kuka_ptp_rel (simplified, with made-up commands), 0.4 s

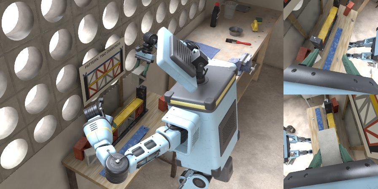R joints 98 43 -61 102 -75 90 -30, 465 -143 375, 3 48 -87, 100 -1 3, 50. L joints 99 77 -76 116 -64 72 -43, 402 282 313, 9 -56 -82, -99 -16 0, 76. Torso joints 494. Base. Camera -373 1205 1453, 41 -67 -62, -85 -53 1

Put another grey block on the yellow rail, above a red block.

R: PTP_REL {A1 -8.56, A2 -0.80, A3 -4.03, A4 -2.63, A5 -6.20, A6 -7.16, A7 -5.94}
R: GRIP(39.8)
L: PTP_REL {A1 2.19, A2 0.11, A3 -2.50, A4 -0.03, A5 0.39, A6 -0.49, A7 -0.29}
